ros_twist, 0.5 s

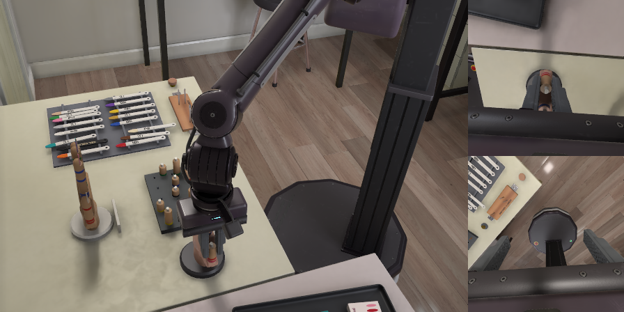R 442 37 1143, 0 0 -100, 0 -100 0, 110. L 152 717 894, 0 0 -100, 76 65 0, 15. Base. Camera -82 1253 1626, 26 -71 -66, -93 -37 3

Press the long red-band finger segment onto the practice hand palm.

right_twist: {linear: {x: 0.000, y: -0.001, z: 0.000}, angular: {x: 0.00, y: 0.00, z: 0.00}}
right_gripper: {position: 0.110}
left_twist: {linear: {x: 0.000, y: -0.001, z: 0.001}, angular: {x: 0.00, y: 0.00, z: 0.00}}
left_gripper: {position: 0.028}
cmd_vel: {linear: {x: 0.000, y: 0.000}, angular: {z: 0.000}}
